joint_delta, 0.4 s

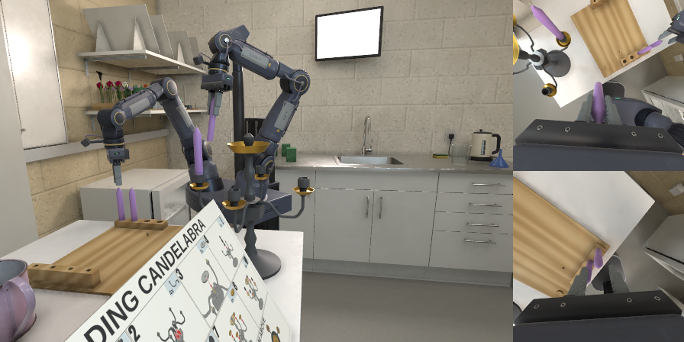R joints -34 37 -18 82 -9 69 38, 500 -76 1082, 0 0 -100, -26 -97 0, 39. L joints 6 -19 30 92 -13 100 18, 273 205 1323, 20 -1 -98, 0 -100 1, 20. Torso joints 572. Base. Camera 904 1024 1330, -70 -69 -20, -70 72 -1

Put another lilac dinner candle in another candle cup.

R520537502546503414501500 L500500500500500500500480 B500500500
